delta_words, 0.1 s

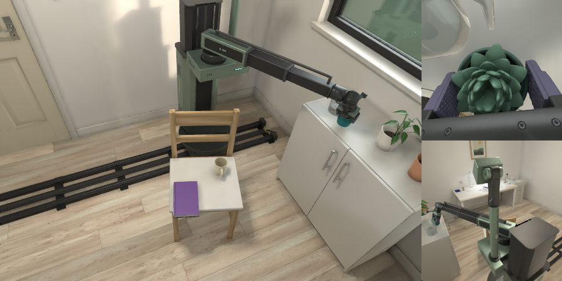R 799 986 1152, 36 87 34, 70 0 -72, 82. Base. Camera 1870, 4 73 68, 100 -6 0

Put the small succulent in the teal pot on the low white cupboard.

R left 1 down 3 tipaway 0 close 10 B500500500
